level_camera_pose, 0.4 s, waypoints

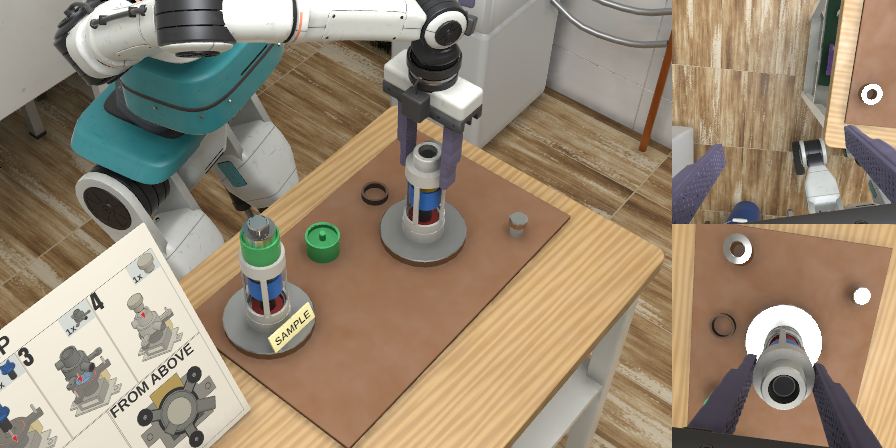R 107 1040 1019, 0 100 0, 75 0 -66, 59. L 209 949 1343, 0 100 0, -46 0 -89, 128. Base. Camera 1191, -2 75 66, 100 2 0
R527760505500600500575500434059 L552737586500600500454500411128 B500500500

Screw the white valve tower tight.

R526760505500600500573500432073
